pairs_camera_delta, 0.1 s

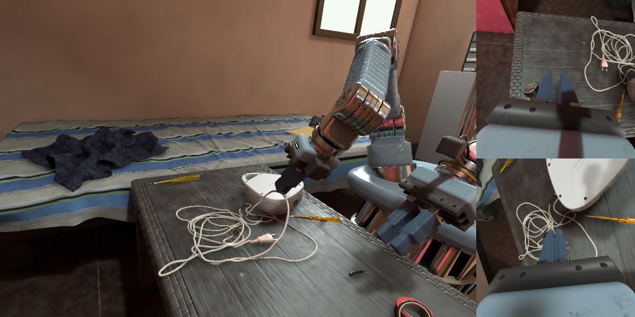R 98 60 603, -51 65 56, 85 32 41, 3. L 238 124 420, -72 69 2, -29 -34 89, 17. Camera 763, 6 -94 -33

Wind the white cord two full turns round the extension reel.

R: position x=+1 y=-32 z=-6 rotation rx=-10.1 ry=+8.8 rz=+9.1 grip=-3
